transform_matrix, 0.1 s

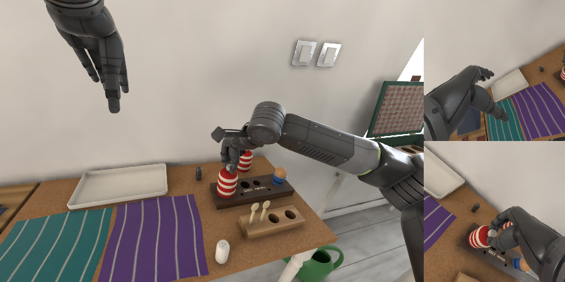R 562 -243 142, 0 0 -100, 100 0 0, 15, tips 15 28 125, 24 59 125, 6 59 126, -10 43 56, -22 42 51. L 535 24 384, 0 0 -100, -100 0 0, 96, tips 15 12 123, 21 -106 124, 4 -106 125, -13 -107 122, -28 -104 102. Base. Head -19 19. Camera 188 -32 480, 80 -31 -51, -32 -94 7
right matrix: -0.002 1.000 -0.004 0.562 1.000 0.002 -0.001 -0.243 -0.001 -0.004 -1.000 0.142; gripper: 0.015; thumb: 0.015 0.028 0.125; index: 0.024 0.059 0.125; middle: 0.006 0.059 0.126; ring: -0.010 0.043 0.056; little: -0.022 0.042 0.051
left matrix: 0.000 -1.000 0.002 0.535 -1.000 0.000 0.003 0.024 -0.003 -0.002 -1.000 0.384; gripper: 0.096; thumb: 0.015 0.012 0.123; index: 0.021 -0.106 0.124; middle: 0.004 -0.106 0.125; ring: -0.013 -0.107 0.122; little: -0.028 -0.104 0.102
base: 0.000 0.000 0.000
head: -0.336 0.340

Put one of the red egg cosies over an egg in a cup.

right gripper: 0.020; thumb: 0.015 0.026 0.125; index: 0.024 0.062 0.126; middle: 0.006 0.062 0.126; ring: -0.011 0.043 0.056; little: -0.021 0.042 0.051
left matrix: 0.000 -1.000 0.003 0.536 -1.000 0.000 0.002 0.024 -0.002 -0.003 -1.000 0.384
